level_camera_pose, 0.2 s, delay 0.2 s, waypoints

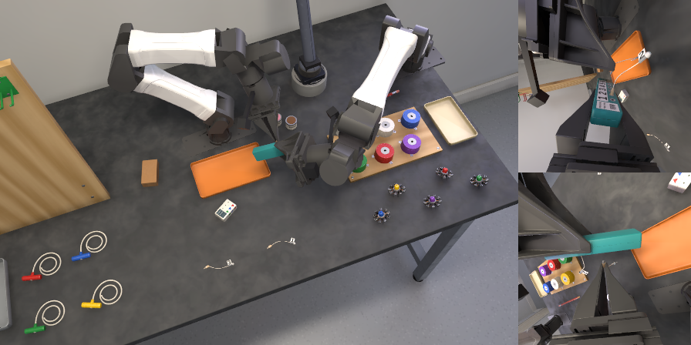R -15 940 635, 36 87 -33, -93 37 -3, 4. L -1 922 590, -88 43 19, 36 87 -33, 29. Camera 1863, -5 87 50, 100 6 0
R496735409536587467407537497004 L500731397412543519536587467029

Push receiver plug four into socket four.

R496735407536587467407537497000 L500731398411543518535587466020
